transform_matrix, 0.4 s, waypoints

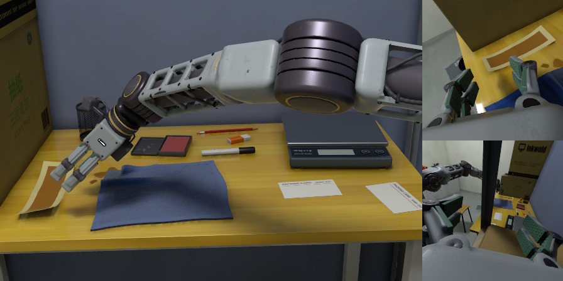R 515 20 365, -24 96 -17, 96 21 -17, 112. L 391 1024 106, 15 71 -68, 98 -20 1, 74. Camera -630 744 580, 92 0 -38, -1 -100 -3
right matrix: 0.129 0.962 -0.241 0.515 0.204 0.212 0.956 0.020 0.970 -0.173 -0.168 0.365; gripper: 0.112
left matrix: 0.130 0.980 0.147 0.391 0.671 -0.197 0.715 1.024 0.730 0.006 -0.684 0.106; gripper: 0.074

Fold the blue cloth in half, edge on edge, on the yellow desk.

right matrix: 0.129 0.962 -0.241 0.515 0.203 0.212 0.956 0.020 0.971 -0.172 -0.168 0.365
left matrix: 0.133 0.981 0.143 0.390 0.686 -0.195 0.701 1.018 0.716 0.004 -0.698 0.090
